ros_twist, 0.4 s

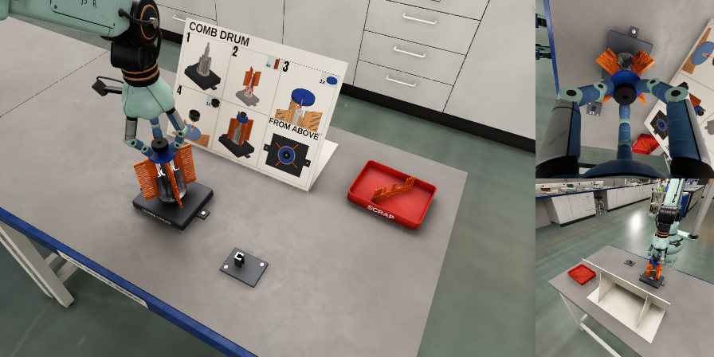R 499 176 180, 0 0 -100, 100 -9 0, 37, tips 0 -26 146, 23 13 146, -23 13 146. Base. Camera 163 -342 704, 55 41 -73, 60 -80 1

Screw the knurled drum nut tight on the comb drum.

twist: {linear: {x: 0.000, y: 0.000, z: 0.000}, angular: {x: -0.02, y: 0.01, z: 2.05}}
gripper: {position: 0.037}
thumb: {thumb_x: 0.000, thumb_y: 0.000, thumb_z: 0.000}
index: {index_x: 0.000, index_y: 0.000, index_z: 0.000}
middle: {middle_x: 0.000, middle_y: 0.000, middle_z: 0.000}
cmd_vel: {linear: {x: 0.000, y: 0.000}, angular: {z: 0.000}}
